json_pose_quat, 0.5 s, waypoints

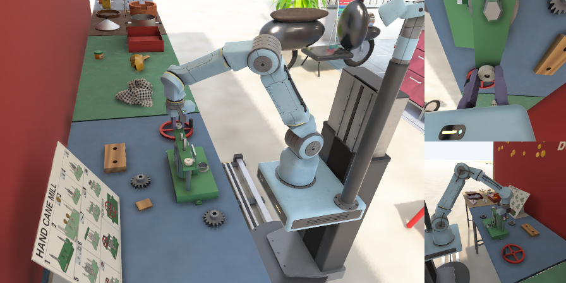R 532 -153 967, 1 -2 -100, 94 34 0, 26. Base. Camera 689 934 1650, -23 -79 -57, -97 24 5
{"arm": {"position": [0.532, -0.153, 0.967], "rotation": [0.010, 0.572, 0.820, -0.006], "gripper": 0.026}, "base": [0.000, 0.000, 0.000]}

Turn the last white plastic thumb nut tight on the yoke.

{"arm": {"position": [0.527, -0.166, 0.967], "rotation": [0.009, 0.930, 0.367, -0.001], "gripper": 0.016}}
